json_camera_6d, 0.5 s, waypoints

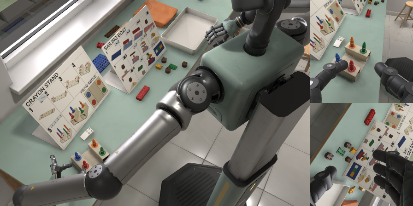R 290 -318 1606, -77 49 41, -57 -25 -78, 56, tips 0 -48 145, 23 26 146, 0 26 147, -23 27 147. L -303 254 1206, 28 -39 88, 94 29 -17, 40, tips 0 30 145, 23 -98 133, 0 -28 147, -23 -97 134. Base. Camera 1336, 3 -61 -79
{"right": {"position": [0.290, -0.318, 1.606], "rotation": [0.279, 0.838, -0.469, -0.569, -0.250, -0.784], "gripper": 0.056, "thumb": [0.000, -0.048, 0.145], "index": [0.023, 0.026, 0.146], "middle": [0.000, 0.026, 0.147], "ring": [-0.023, 0.027, 0.147]}, "left": {"position": [-0.303, 0.254, 1.206], "rotation": [0.190, -0.875, -0.445, 0.941, 0.291, -0.171], "gripper": 0.040, "thumb": [0.000, 0.030, 0.145], "index": [0.023, -0.098, 0.133], "middle": [0.000, -0.028, 0.147], "ring": [-0.023, -0.097, 0.134]}, "base": [0.000, 0.000, 0.000]}

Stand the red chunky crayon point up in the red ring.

{"done": true}
